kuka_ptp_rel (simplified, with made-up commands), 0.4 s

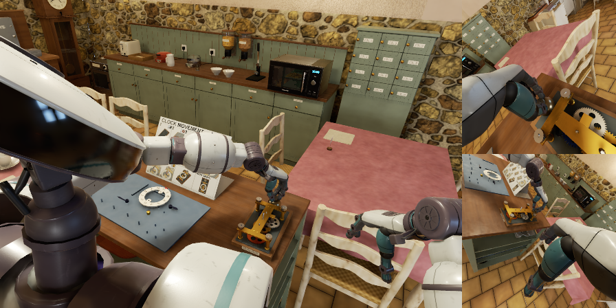R joints 10 55 26 124 75 -89 -10, 495 -455 251, 0 0 -100, 87 50 -1, 119, tips 21 -14 152, 30 130 154, 6 130 155. L joints 93 12 -97 67 67 -42 26, 845 -159 96, 3 0 -100, -77 63 -3, 11, tips 29 -43 153, 34 -77 155, 8 -70 152. Torso joints 542. Base. Camera -109 -245 837, 83 25 -50, 30 -95 3

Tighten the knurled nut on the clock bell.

R: PTP_REL {A1 -0.13, A2 -0.07, A3 0.16, A4 0.01, A5 0.03, A6 -0.02, A7 -0.09}
L: PTP_REL {A1 -3.49, A2 -1.79, A3 7.80, A4 -9.32, A5 23.26, A6 -4.00, A7 -45.57}
L: GRIP(0.0)
L: SET_thumb({thumb_x -1.8, thumb_y 0.6, thumb_z 1.2})
L: SET_index({index_x 0.3, index_y 2.9, index_z -0.2})
L: SET_middle({middle_x -0.3, middle_y -1.3, middle_z 0.7})
